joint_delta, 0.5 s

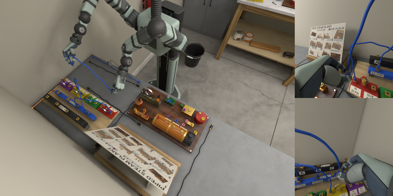R joints 156 25 17 106 15 4 28, 615 -196 307, 40 53 -75, 85 -52 8, 2, tips 12 30 105, 14 52 105, 5 38 53, -9 36 47. L joints 140 2 43 114 59 16 84, 563 94 207, 56 -34 -75, -54 -84 -2, 3, tips 13 -29 104, 13 -50 106, 5 -37 53, -9 -36 47. Torso joints 736. Base. Camera 778 634 994, -35 -38 -86, -68 73 -5

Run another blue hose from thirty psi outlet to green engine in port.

R343429550192485365542498t502513496i501487496m500500500r500500500 L410365516301512474533497t501489496i502511496m500500500r500500500
